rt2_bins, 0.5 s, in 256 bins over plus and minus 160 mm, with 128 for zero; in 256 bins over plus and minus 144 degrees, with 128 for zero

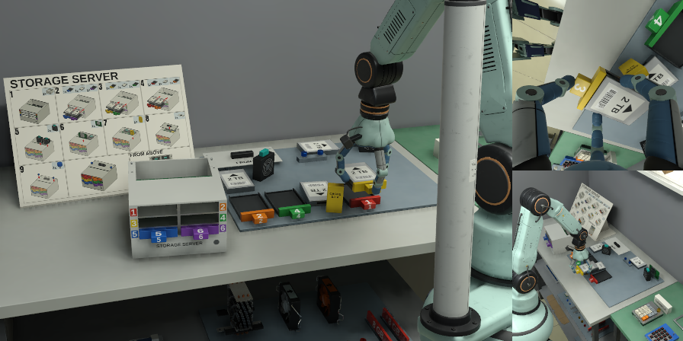R 345 -33 111, 1 -1 -100, 94 -33 1, 75, tips 0 -45 146, 40 22 146, -41 22 146. Base. Camera -618 955 763, 74 -53 -43, -57 -82 2

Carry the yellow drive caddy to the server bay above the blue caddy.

0 125 230 145 128 128 127 146 128 128 128 128 128 128 128 128 128 128 128 128
